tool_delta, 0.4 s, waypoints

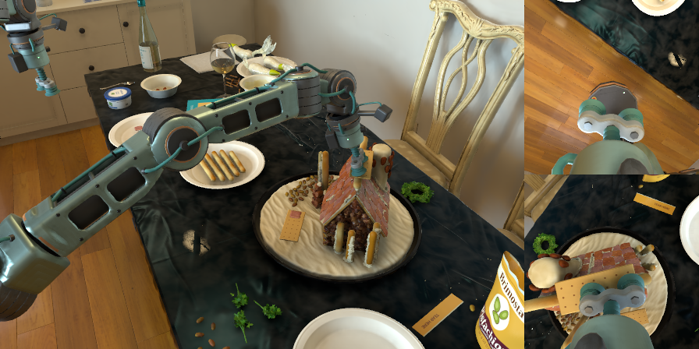R 197 578 827, 35 93 -10, -26 -1 -97, 40. L -490 445 957, 9 100 0, 69 -6 -72, 40. Camera 802, -1 58 81, 100 2 0

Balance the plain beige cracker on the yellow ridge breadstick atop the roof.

R491517459509503502500 L500500500
